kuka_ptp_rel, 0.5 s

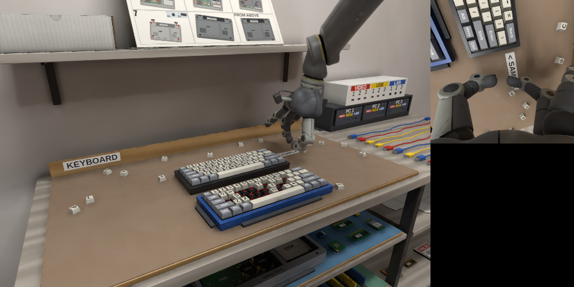R joints 54 37 13 94 -9 50 -23, 536 -392 58, 20 6 -98, 78 -61 13, 17, tips 0 -22 158, 30 125 157, 0 18 159, -30 124 158. Torso joints 686. Base. Camera 203 349 352, 61 -71 -35, -76 -65 -2

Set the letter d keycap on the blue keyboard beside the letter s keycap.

PTP_REL {A1 1.49, A2 11.55, A3 -7.41, A4 -19.82, A5 4.45, A6 8.30, A7 19.25}
GRIP(16.7)
SET_ring({ring_x 0.0, ring_y -1.7, ring_z 0.8})
SET_torso({t1 0.8})
